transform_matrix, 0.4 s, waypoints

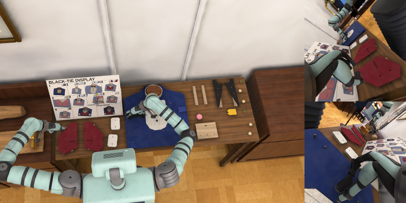R 482 -108 931, 0 4 -100, 0 100 4, 81, tips 14 -22 97, 18 90 104, 3 89 105. L 398 341 1000, 1 -1 -100, -21 98 -1, 11, tips 14 -23 91, 14 -56 92, 5 -36 62. Base. Camera -230 -75 2761, 40 -7 -91, -11 -99 3
right matrix: -1.000 -0.002 -0.002 0.482 -0.002 0.999 0.040 -0.108 0.002 0.040 -0.999 0.931; gripper: 0.081; thumb: 0.014 -0.022 0.097; index: 0.018 0.090 0.104; middle: 0.003 0.089 0.105
left matrix: -0.978 -0.211 0.006 0.398 -0.211 0.977 -0.010 0.341 -0.003 -0.011 -1.000 1.000; gripper: 0.011; thumb: 0.014 -0.023 0.091; index: 0.014 -0.056 0.092; middle: 0.005 -0.036 0.062
base: 0.000 0.000 0.000

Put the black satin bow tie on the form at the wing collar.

right matrix: -1.000 0.003 -0.001 0.482 0.003 0.999 0.039 -0.110 0.001 0.039 -0.999 0.931; thumb: 0.013 -0.017 0.099; index: 0.017 0.083 0.106; middle: 0.003 0.086 0.106
left matrix: -0.977 -0.215 0.009 0.398 -0.215 0.977 -0.010 0.339 -0.006 -0.012 -1.000 1.001; gripper: 0.012; thumb: 0.014 -0.023 0.090; index: 0.014 -0.056 0.091; middle: 0.005 -0.036 0.061
